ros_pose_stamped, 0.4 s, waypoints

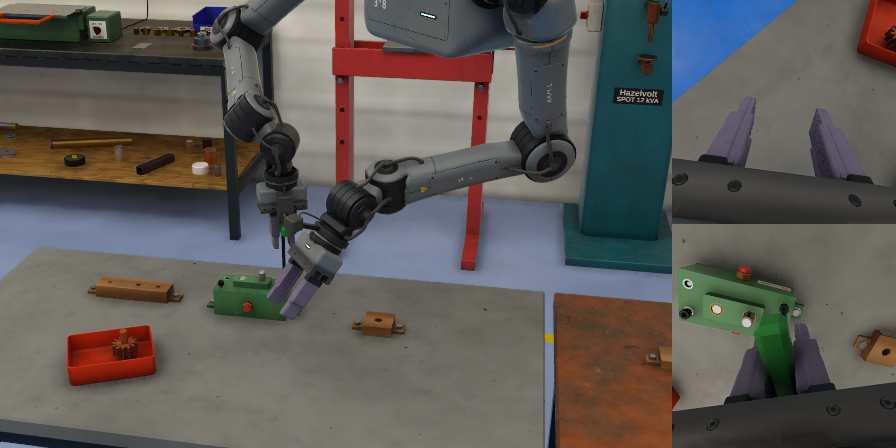R 227 -208 158, 0 0 -100, -93 36 0, 22. L 388 54 181, 62 -11 -77, -17 -99 0, 52. Base. Camera 1119 1274 971, -52 -75 -41, -82 57 0
right_pose: {position: {x: 0.2267, y: -0.2075, z: 0.1578}, orientation: {x: 0.564, y: -0.825, z: -0.001, w: 0.001}}
right_gripper: {position: 0.0216}
left_pose: {position: {x: 0.3877, y: 0.0537, z: 0.1814}, orientation: {x: 0.939, y: -0.081, z: 0.334, w: 0.028}}
left_gripper: {position: 0.0518}
base: {forward: 0.0000, left: 0.0000, turn_left: 0.000}

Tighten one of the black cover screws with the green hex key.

right_pose: {position: {x: 0.2268, y: -0.2076, z: 0.1579}, orientation: {x: 0.168, y: -0.986, z: -0.001, w: 0.001}}
right_gripper: {position: 0.0004}
left_pose: {position: {x: 0.3878, y: 0.0536, z: 0.1815}, orientation: {x: 0.939, y: -0.081, z: 0.334, w: 0.028}}
base: {forward: -0.0001, left: 0.0001, turn_left: 0.000}
